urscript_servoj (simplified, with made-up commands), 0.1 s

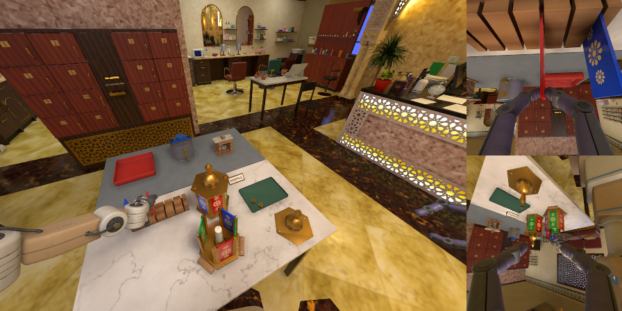R joints 28 114 -80 85 4 75 -39, 221 -543 378, 38 72 -57, -88 47 0, 50, tips 0 -34 146, 0 33 146. L joints 59 30 -100 68 -6 -51 24, 596 315 156, 76 23 -60, -29 96 0, 2, tips 0 9 146, 0 -10 147. Torso joints 685. Base. Camera 99 -15 766, 77 -12 -63, -15 -99 0
right: servoj([0.4805, 1.9869, -1.3916, 1.4798, 0.0641, 1.3112, -0.6785])
right: rq_move(154)
right: set_thumb([0.000, -0.034, 0.146])
right: set_index([0.000, 0.033, 0.146])
left: servoj([1.0341, 0.5220, -1.7506, 1.1896, -0.1132, -0.8818, 0.4180])
left: rq_move(251)
left: set_thumb([0.000, 0.009, 0.146])
left: set_index([0.000, -0.010, 0.147])
set_torso([0.685])
set_base([0.000, 0.000, 0.0000])

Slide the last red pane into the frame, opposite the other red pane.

right: set_thumb([0.000, -0.033, 0.145])
right: set_index([0.000, 0.034, 0.145])
left: servoj([1.0352, 0.5230, -1.7486, 1.1911, -0.1160, -0.8824, 0.4178])
left: rq_move(255)
left: set_thumb([0.000, -0.004, 0.139])
left: set_index([0.000, 0.011, 0.136])
set_base([0.000, 0.000, 0.0003])
